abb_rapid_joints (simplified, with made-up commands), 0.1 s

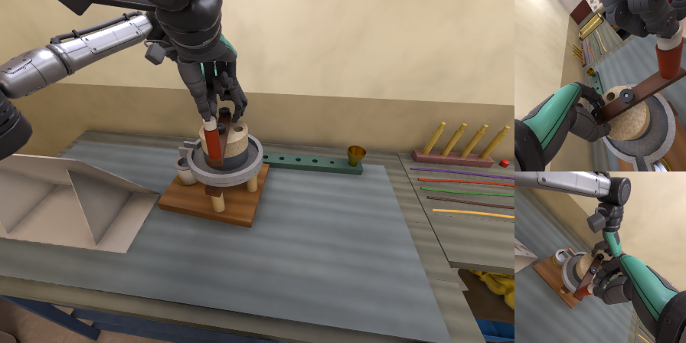R joints 142 -2 -114 86 104 -61 75, 467 148 345, 0 -1 -100, 98 18 0, 3, tips 15 38 125, 24 56 126, 6 56 125, -10 40 66, -22 39 59. L joints 100 33 -91 54 126 -77 -66, 613 166 250, 1 0 -100, -13 99 -1, 37, tips 15 -21 124, 24 -73 125, 6 -74 125, -10 -40 66, -21 -39 59. Torso joints 278. Base. Head 8 38. Camera 125 12 537, 72 11 -68, 14 -99 -1
T_ROB_R: MoveAbsJ [142.1,-2.2,-113.9,86.3,103.8,-61.0,74.8], v10, fine, tool0;
T_ROB_R: g_MoveTo 2.9;
T_ROB_R: Set_thumb [15.3,38.1,124.6];
T_ROB_R: Set_index [23.6,56.1,125.6];
T_ROB_R: Set_middle [6.3,55.9,125.4];
T_ROB_R: Set_ring [-9.7,40.0,66.2];
T_ROB_R: Set_little [-21.5,38.9,59.5];
T_ROB_L: MoveAbsJ [100.3,33.4,-91.0,53.6,125.6,-76.5,-65.7], v10, fine, tool0;
T_ROB_L: g_MoveTo 37.3;
T_ROB_L: Set_thumb [15.1,-20.9,124.0];
T_ROB_L: Set_index [23.6,-72.9,125.3];
T_ROB_L: Set_middle [6.3,-73.6,125.0];
T_ROB_L: Set_ring [-9.6,-40.4,66.1];
T_ROB_L: Set_little [-21.3,-39.1,59.5];
Set_torso [277.6];
Set_base [0.0,0.0,0.0];
Set_head [8.0,38.0];

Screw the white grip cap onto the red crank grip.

T_ROB_R: MoveAbsJ [143.2,-1.9,-114.6,88.4,101.8,-59.7,77.2], v100, fine, tool0;
T_ROB_R: Set_thumb [15.4,38.2,124.7];
T_ROB_R: Set_index [23.6,56.2,125.5];
T_ROB_R: Set_middle [6.3,56.2,125.5];
T_ROB_R: Set_ring [-9.9,40.7,65.8];
T_ROB_R: Set_little [-21.4,39.0,59.5];
T_ROB_L: MoveAbsJ [100.0,33.4,-90.9,53.6,125.5,-76.4,-65.8], v20, fine, tool0;
T_ROB_L: g_MoveTo 37.6;
T_ROB_L: Set_thumb [15.2,-20.7,124.0];
T_ROB_L: Set_index [23.3,-72.1,125.3];
T_ROB_L: Set_middle [6.3,-73.7,125.0];
T_ROB_L: Set_ring [-9.7,-40.3,65.5];
T_ROB_L: Set_little [-21.1,-39.1,59.5];
Set_head [7.8,37.9];
